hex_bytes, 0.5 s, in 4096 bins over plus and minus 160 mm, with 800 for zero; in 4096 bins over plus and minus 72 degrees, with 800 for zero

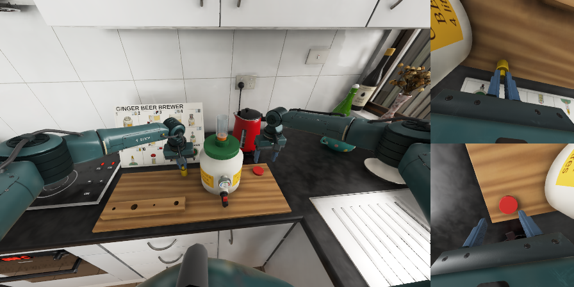R 221 446 467, 0 100 1, -99 0 -11, 69. L -144 463 445, -1 99 13, -99 0 -11, 11. Base. Camera 535, 0 61 79, 100 0 0

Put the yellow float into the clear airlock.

8008008008008008006047837F147D800800800ED6800800800
